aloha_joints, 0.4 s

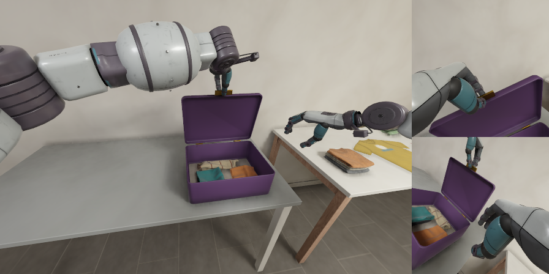R joints 103 88 -72 107 103 -32 -15, 728 -473 1064, 37 18 -91, 82 41 41, 60, tips 21 18 153, 30 98 155, 6 98 155. L joints 134 13 -88 85 48 -70 81, 892 -181 1232, 38 -18 -91, -92 0 -39, 3, tips 22 -45 152, 29 -68 154, 6 -68 153. Torso joints 406. Base. Head -8 30. Camera 236 -13 1382, 86 -12 -50, -14 -99 0
[2.342, 0.230, -1.535, 1.476, 0.839, -1.230, 1.412, 0.02, 0.022, -0.045, 0.152, 0.029, -0.068, 0.154, 0.006, -0.068, 0.153, 1.806, 1.531, -1.252, 1.862, 1.797, -0.556, -0.258, 0.50, 0.021, 0.018, 0.153, 0.030, 0.098, 0.155, 0.006, 0.098, 0.155, 0.406, 0.000, 0.000, 0.000, -0.138, 0.524]

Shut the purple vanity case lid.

[2.342, 0.284, -1.577, 1.719, 0.641, -1.321, 1.598, 0.00, 0.023, -0.049, 0.151, 0.029, -0.063, 0.152, 0.006, -0.067, 0.153, 1.807, 1.531, -1.251, 1.864, 1.793, -0.558, -0.253, 0.51, 0.022, 0.018, 0.153, 0.030, 0.098, 0.155, 0.006, 0.099, 0.155, 0.405, 0.000, 0.000, 0.000, -0.140, 0.524]
